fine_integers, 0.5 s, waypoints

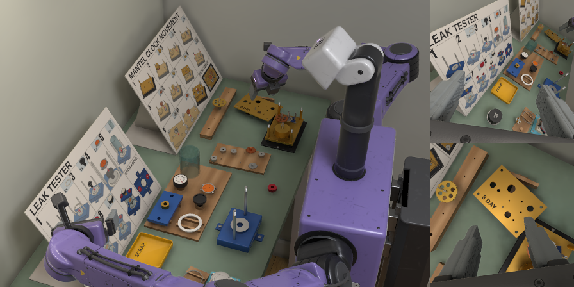R 345 -616 128, 26 -39 -88, -83 -55 0, 56. L 562 193 343, 19 -85 -50, -94 -31 16, 94. Base. Camera 51 1129 1461, 19 -73 -66, -97 -24 0
34462,-61560,12803,25097,-13429,6220,5640,56241,19326,34323,18737,-12323,9362,9400,0,0,0

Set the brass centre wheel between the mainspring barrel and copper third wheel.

47710,-63129,10942,27256,-10708,5858,5640,56270,19334,34303,18732,-12323,9355,9400,1,0,-1
